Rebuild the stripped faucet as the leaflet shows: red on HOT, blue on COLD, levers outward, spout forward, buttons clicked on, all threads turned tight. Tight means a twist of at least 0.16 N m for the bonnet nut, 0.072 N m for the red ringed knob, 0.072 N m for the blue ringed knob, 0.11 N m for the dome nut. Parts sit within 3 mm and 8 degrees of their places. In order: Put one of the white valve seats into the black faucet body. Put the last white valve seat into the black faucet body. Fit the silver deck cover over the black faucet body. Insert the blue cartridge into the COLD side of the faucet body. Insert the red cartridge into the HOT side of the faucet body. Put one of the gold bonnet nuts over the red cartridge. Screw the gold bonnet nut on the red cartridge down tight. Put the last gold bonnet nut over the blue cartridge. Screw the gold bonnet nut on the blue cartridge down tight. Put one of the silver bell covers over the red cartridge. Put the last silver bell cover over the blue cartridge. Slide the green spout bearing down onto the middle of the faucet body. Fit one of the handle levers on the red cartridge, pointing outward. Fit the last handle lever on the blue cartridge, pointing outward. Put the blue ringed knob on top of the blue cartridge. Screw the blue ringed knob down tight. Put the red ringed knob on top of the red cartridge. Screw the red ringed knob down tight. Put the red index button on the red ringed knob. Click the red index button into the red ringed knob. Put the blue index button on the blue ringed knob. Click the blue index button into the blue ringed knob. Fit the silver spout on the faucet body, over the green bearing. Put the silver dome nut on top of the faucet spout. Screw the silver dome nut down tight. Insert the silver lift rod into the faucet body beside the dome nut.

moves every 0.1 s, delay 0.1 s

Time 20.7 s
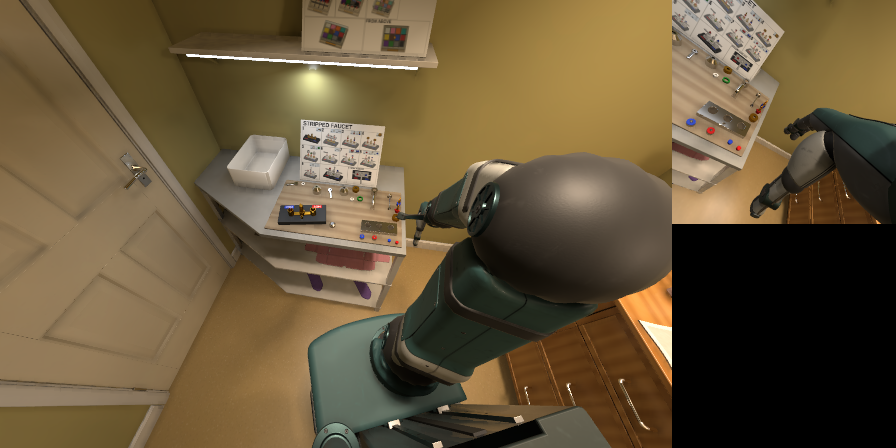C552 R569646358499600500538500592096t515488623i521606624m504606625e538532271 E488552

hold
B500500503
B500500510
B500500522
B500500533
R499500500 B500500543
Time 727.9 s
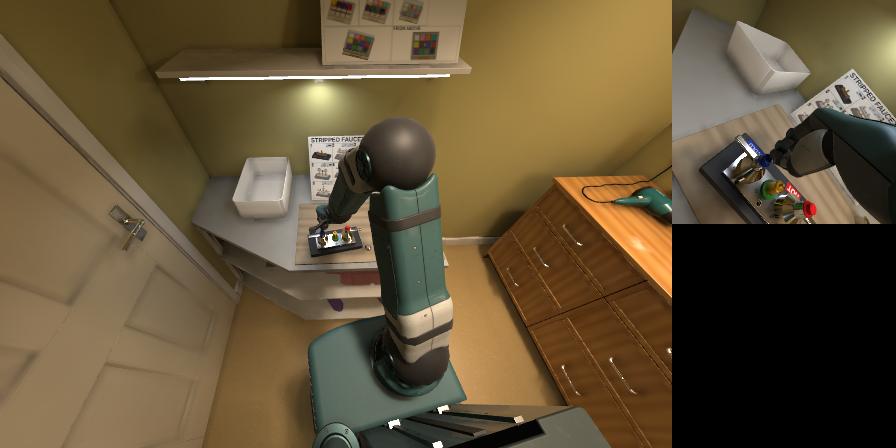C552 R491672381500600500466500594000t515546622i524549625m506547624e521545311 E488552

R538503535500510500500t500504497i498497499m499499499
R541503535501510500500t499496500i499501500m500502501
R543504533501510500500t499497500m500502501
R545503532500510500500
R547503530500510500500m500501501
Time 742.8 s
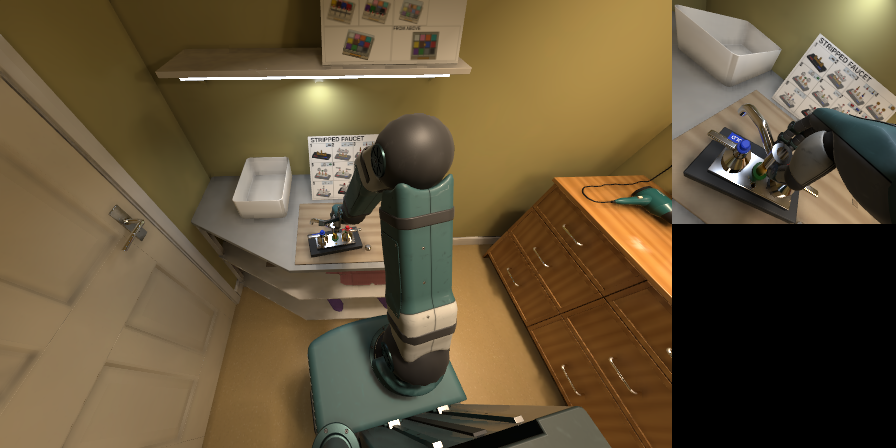C552 R501673379487599496492503600023t515527624i525564626m506565625e525544310 E488552

hold
hold
hold
R500501500501501501500
R500502499502502503500
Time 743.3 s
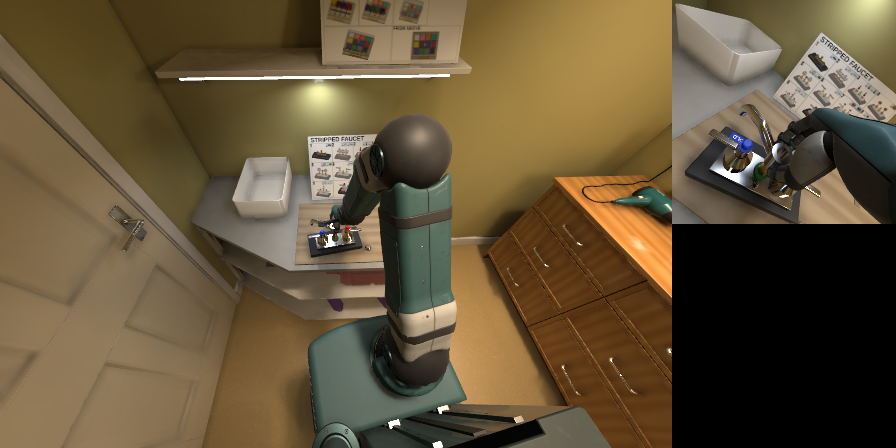C552 R500673380487599497492502600023t515527624i525564626m506565625e525544310 E488552

R500503499502503503500
R500503500502503503500
R500504499502503503500
R500504499503503503500
R500505499502502503500
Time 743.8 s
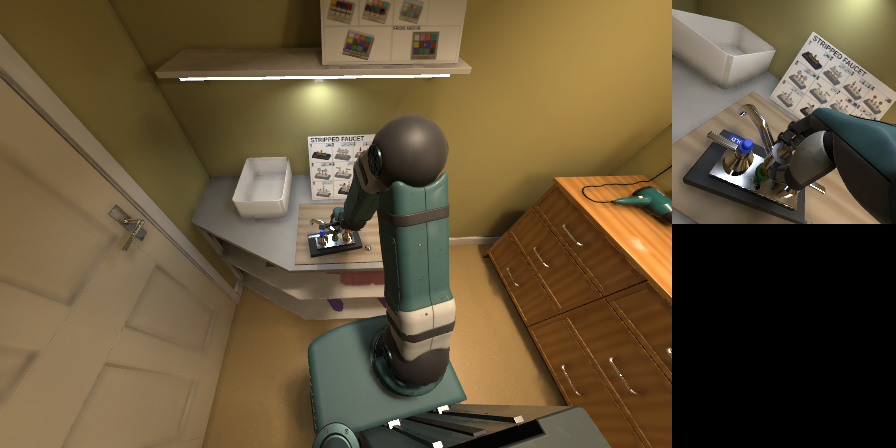C552 R500675379482598501498498600023t515527624i525564626m506565625e525545312 E488552

R500506500501502502500
R500505500
hold
hold
hold
hold
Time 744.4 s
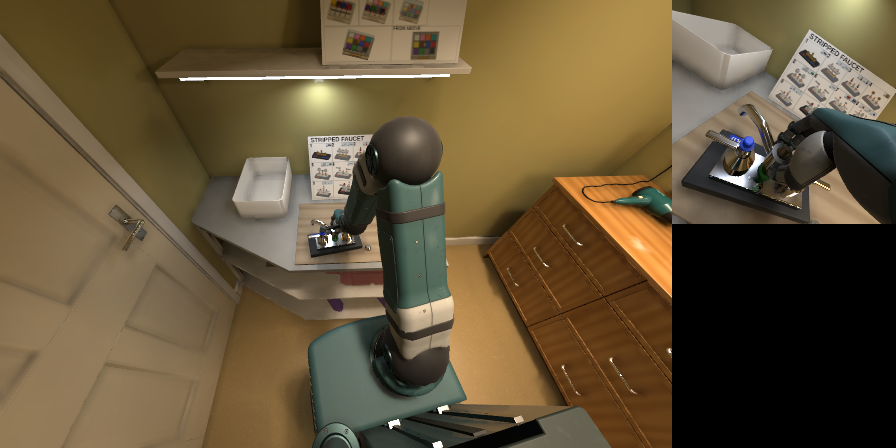C552 R501677380480598503500497600023t515527624i525564626m506565625e524547314 E488552

R500502500
R500504501
R500506501t504530488m500488495
R500505500
R500504499
hold
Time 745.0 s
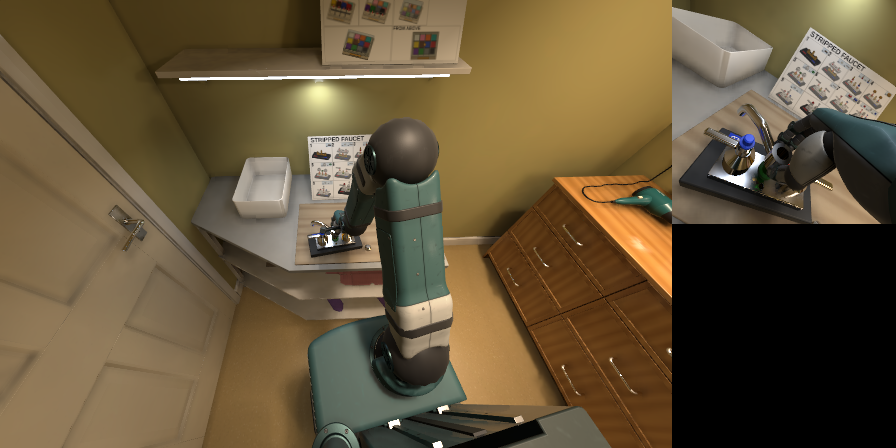C552 R501679380480598503500497600023t515528624i526565626m506565625e524549316 E488552

hold
hold
hold
R499504499
R500508499501501501500
R500510500
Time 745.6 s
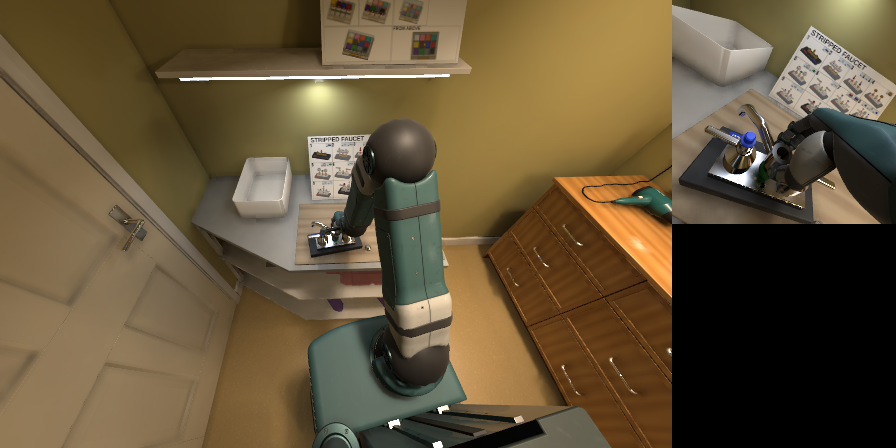C552 R501681380479598504500496600023t515528624i526565626m506565625e523550318 E488552

R500509500i495480493
R499505500
hold
hold
hold
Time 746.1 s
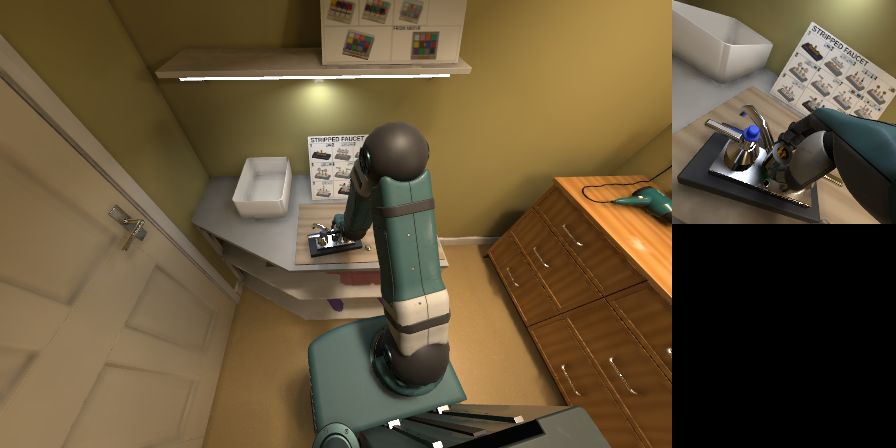C552 R501684380479598504501496600023t515528624i524565626m506565625e523552320 E488552

hold
R500501500499501501500t504524492i497483494m500490497
R500501500499502502500t503520494i497485495m500492498
R500502499498502502500t502517495i497486495m500494498
R499502499498502502500t502515496i497487496
R499502499498502502500t501513496i498488496m501495498
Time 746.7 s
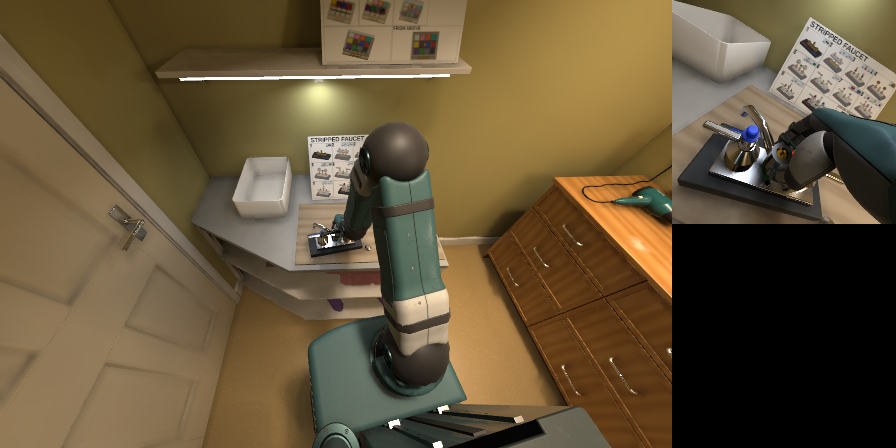C552 R501685380477597502504498600024t515527624i524565626m506565625e523552320 E488552

R500501499499502502500t501512497i498489497m501496499
R500501499499502502500i499490497
R500501498500502502500t502511497m500496499
R500501498500503502500t502511498
R500502499500503502500
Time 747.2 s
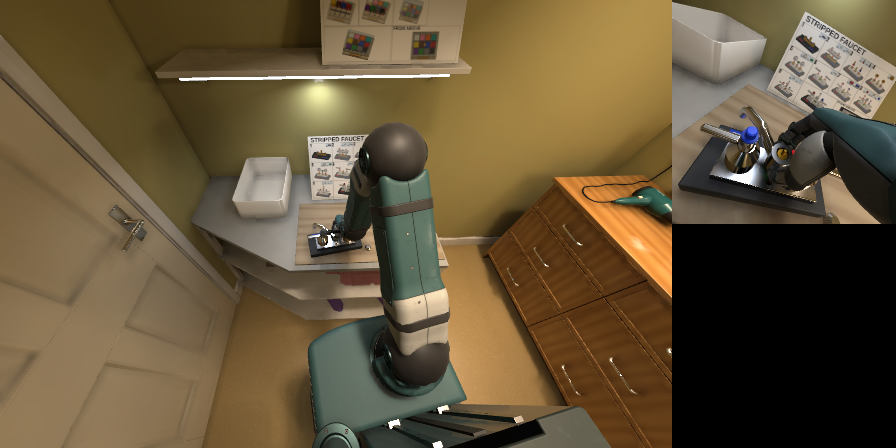C552 R501685380474597503508499600025t515526624i524565626m507566625e523552321 E488552

R500502499500503502500t502510498m500496499
R500501498500502502500i498491498
R500502498500502502500
R500502499500503502500
R500502499500503502500
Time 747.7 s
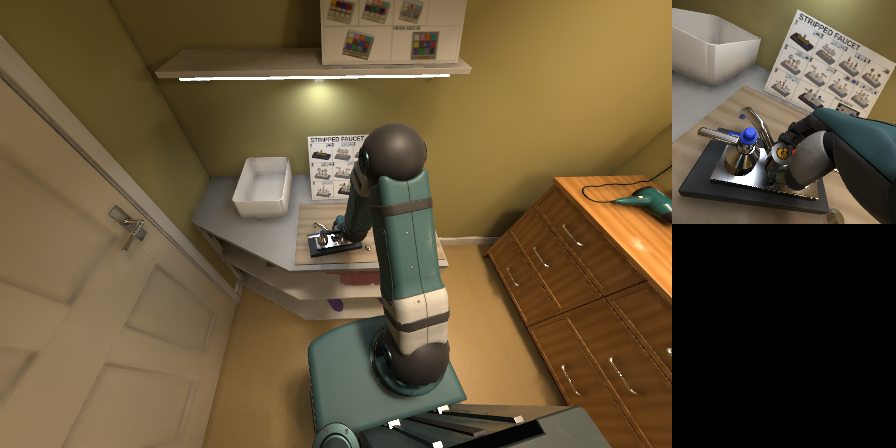C552 R501686380470595504513499599025t514526624i524565626m507566625e523553322 E488552

R500502499500502502500
R500502498500502502500
R500502498500503502500
R500502499500503502500
R500502499500503502500
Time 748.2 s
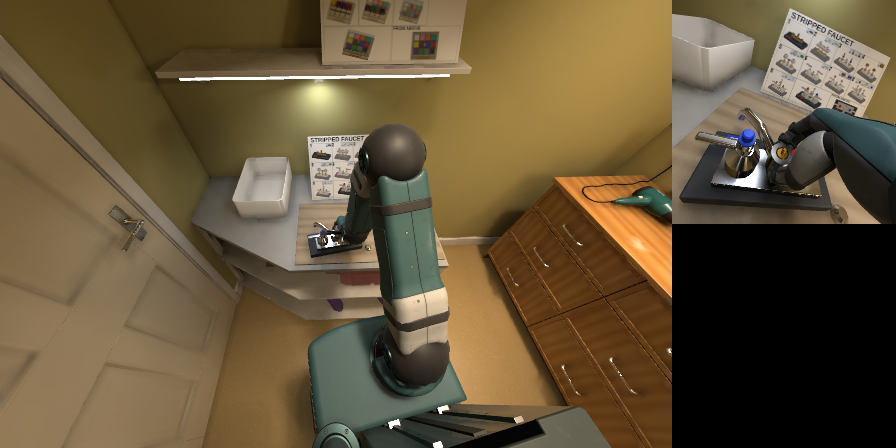C552 R500686380467594506517499599025t514526624i524565626m507566625e523553322 E488552

R500502499500502502500
R500502499500502502500t503510498
R500502498500503502500
R501502498500503503500
R501502499500502502500
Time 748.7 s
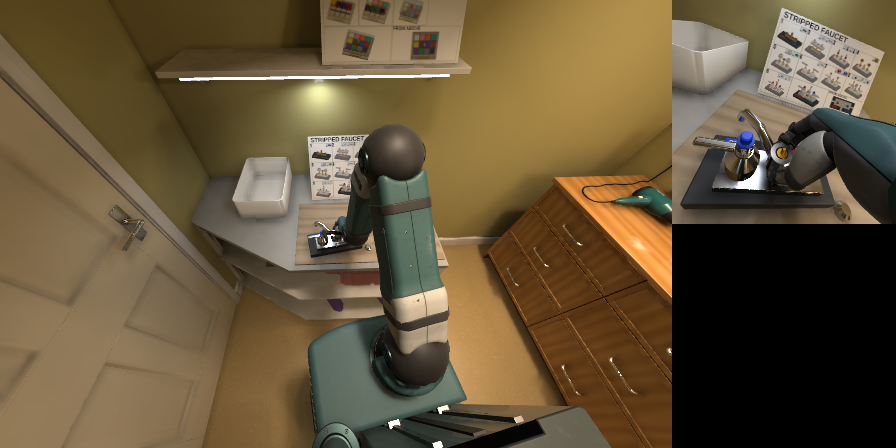C552 R501686380463593509521499598025t514526624i524565626m507566625e523554323 E488552

R500502499500502502500
R500502499500502502500
R500502498500502502500
hold
hold
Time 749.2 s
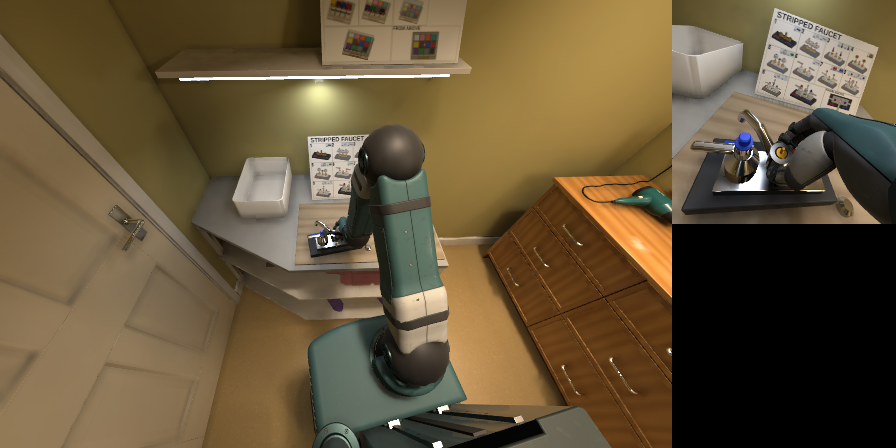C552 R501686380461591511524499597025t515526624i524565626m507566625e523554323 E488552

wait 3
R500502499499500500500t501505499i499496499m500498500
Rt499500500i500499500m500499500
Rt500498500i500502500m500502500
Rt500496500i500504500m500504500
Rt501491500i499512499m500509500
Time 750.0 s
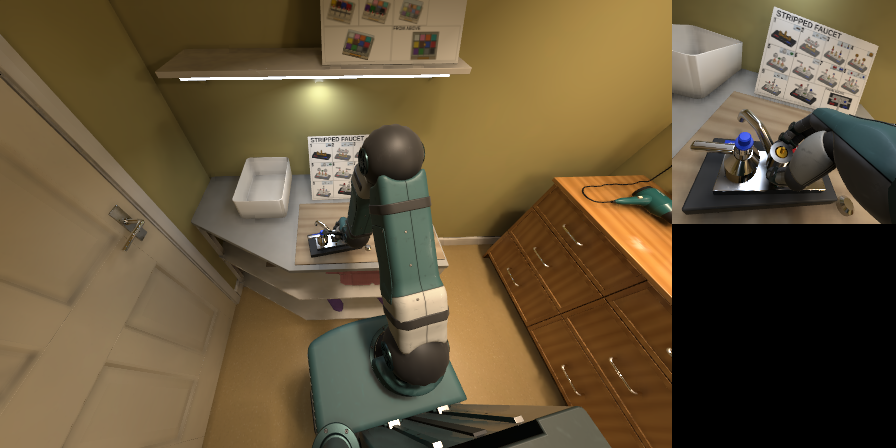C552 R501686380461592510525500597030t514524624i524568627m507569626e523555323 E488552

Rt501494500m500508499
Ri500506499m499504500
Ri500500499
Ri500498500
Ri500498500m500499500
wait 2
R500495500t500501500
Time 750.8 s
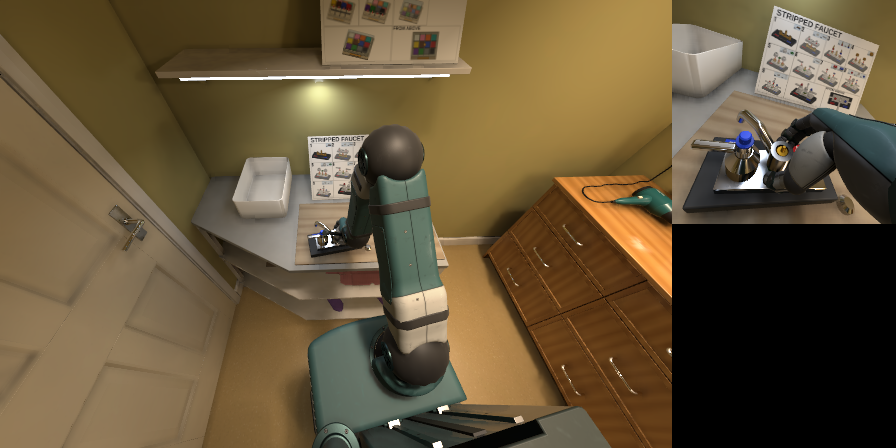C552 R501686380461592510525500597043t515518624i524575625m506575626e523555323 E488552

R500485500
R497474501500498498500
R492468502500493495500
R487470504500489493500
R484478505500487491500
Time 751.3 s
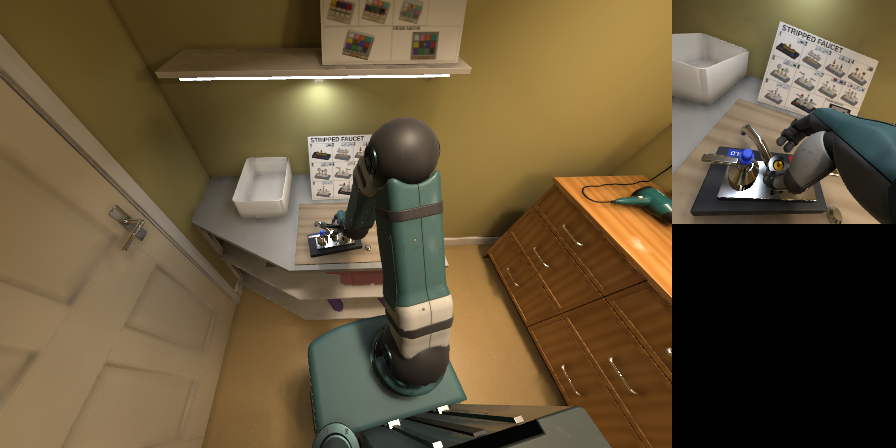C552 R499675380465593508518499598042t515519624i524575625m506575626e524548316 E488552

R482486506500485490500
R482490505501484490500
R481492504501484490500
R481492504501485491500
R481492504501485491500
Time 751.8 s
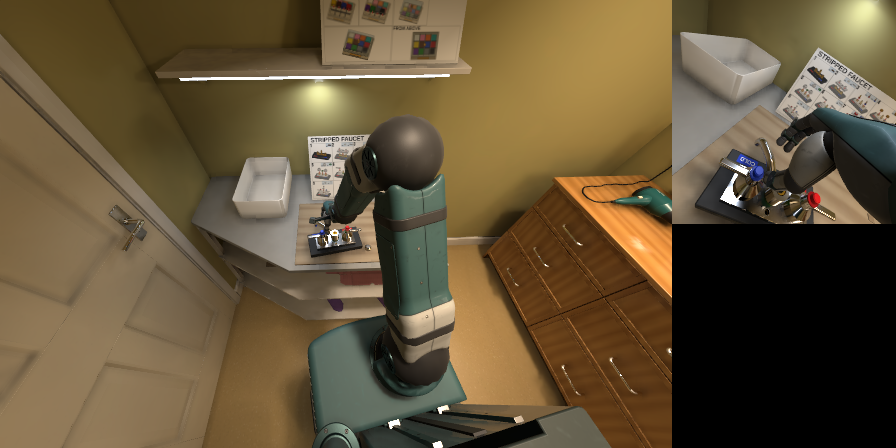C552 R490669383481598501490497600042t515519624i524575625m506575626e522544310 E488552

R481493503501484491500
R481496502501485491500
R482499502501485491500
R485504502501488493500
R491511501500493496500
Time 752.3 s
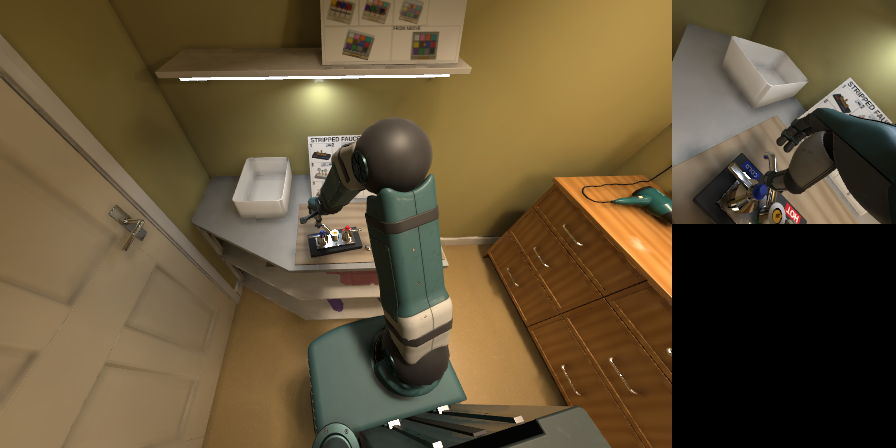C552 R482667384498600500463499593042t515519624i524575625m506575626e519545309 E488552

R496511500
R498507500500499500500
R499501500
hold
hold
hold
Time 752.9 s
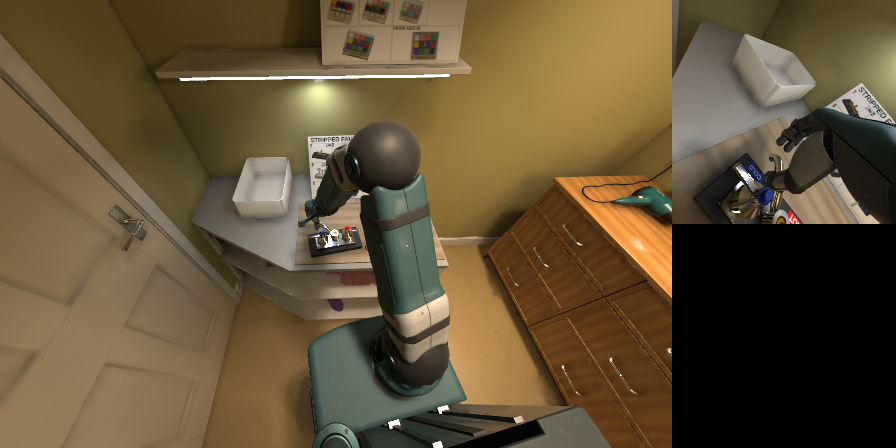C552 R480670385500600500459500591042t515519624i524575625m506575626e517547312 E488552

hold
hold
R501500500
hold
R501500500500500500500
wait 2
Rt500504500i500495500m500495500
hold
Rt500504500i500495500m500495500
Rt500504500i500495500m500495500
Rt500504500i500495500m500495500
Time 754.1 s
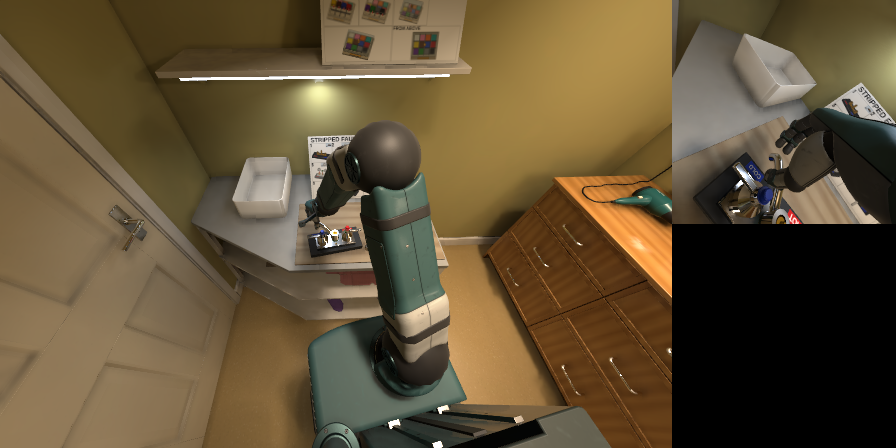C552 R480670385500600500459500591033t515522624i524570625m506570626e517547312 E488552

Rt500504500i500495500m500494500
Rt500504500i500495500m500494500
Rt500504500i500495500m500494500
Rt500504500i500495500m500494500
Rt499504500i500495500m500494500
